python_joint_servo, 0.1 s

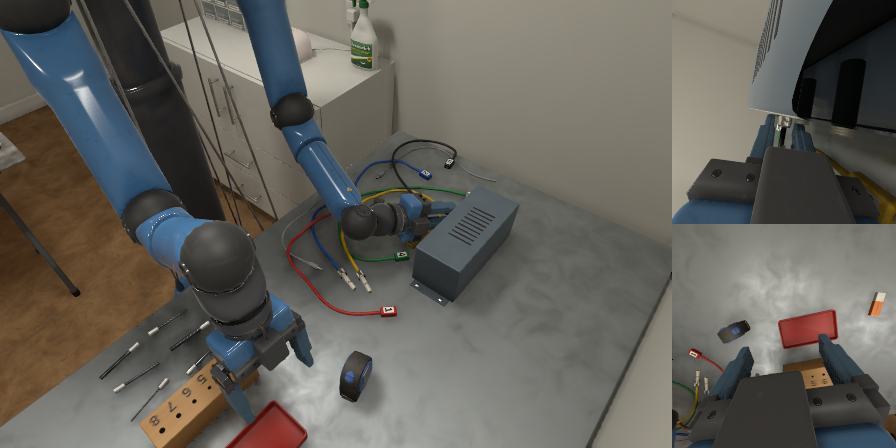R joints 11 31 94 0 -112 -6, 618 -316 988, 22 -4 -98, -7 -100 2, 94. L joints -23 14 64 -77 -79 17, 589 235 852, 50 83 -26, -1 -29 -96, 27. Torso joints 685. Base. Camera 868 -449 1553, -47 52 -71, 77 63 -5
right.servo_j([0.184, 0.534, 1.644, 0.001, -1.957, -0.113])
right.gripper.move(0.094)
left.servo_j([-0.393, 0.253, 1.125, -1.340, -1.381, 0.291])
left.gripper.move(0.027)
torso.move(0.685)
base.move(0.000, 0.000, 0.000)

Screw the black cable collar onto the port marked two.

right.servo_j([0.184, 0.534, 1.645, 0.000, -1.957, -0.113])
left.servo_j([-0.395, 0.225, 1.229, -1.245, -1.384, 0.237])
left.gripper.move(0.031)
